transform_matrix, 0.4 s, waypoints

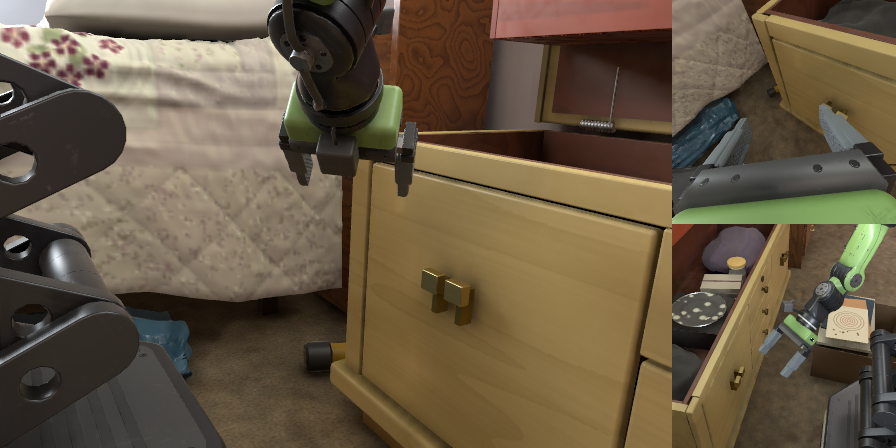R 431 -33 458, 52 59 -62, 73 -69 -4, 94. Camera 117 -492 552, 52 81 -26, 85 -53 3
matrix: 0.449 0.726 0.521 0.431 0.428 -0.687 0.588 -0.033 0.784 -0.041 -0.619 0.458; gripper: 0.094

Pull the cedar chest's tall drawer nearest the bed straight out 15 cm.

matrix: 0.645 0.369 0.669 0.476 0.229 -0.929 0.291 -0.064 0.729 -0.035 -0.684 0.409
